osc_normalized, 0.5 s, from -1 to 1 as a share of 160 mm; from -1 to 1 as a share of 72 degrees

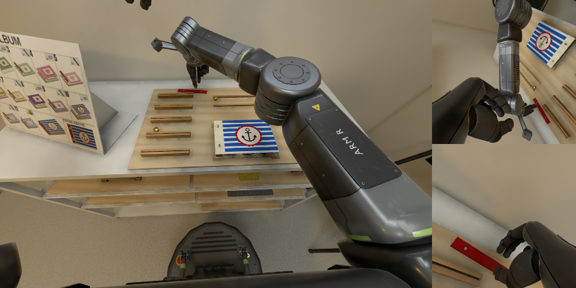R 711 48 916, 0 0 -100, 99 -14 0, 20, tips 15 29 124, 24 64 125, 7 64 125, -10 40 66, -22 39 60. L 507 118 1209, 55 15 -82, -3 99 16, 10, tips 15 -35 124, 21 -59 126, 4 -59 125, -12 -60 122, -28 -62 109. Base. Head -3 47. Camera 143 -3 1270, 57 -4 -82, -5 -100 1

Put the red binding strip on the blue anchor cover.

[0.009, 0.011, -0.211, 0.000, 0.000, 0.000, 0.58, 0.000, 0.000, 0.000, 0.000, 0.000, 0.000, 0.000, 0.000, 0.000, 0.000, 0.000, 0.000, 0.000, 0.000, 0.000, 0.000, 0.000, 0.000, 0.000, 0.000, 0.000, 0.80, 0.000, 0.000, 0.000, 0.000, 0.000, 0.000, 0.000, 0.000, 0.000, 0.000, 0.000, 0.000, 0.000, 0.000, 0.000, 0.000, 0.000, 0.000, 0.000, 0.000]
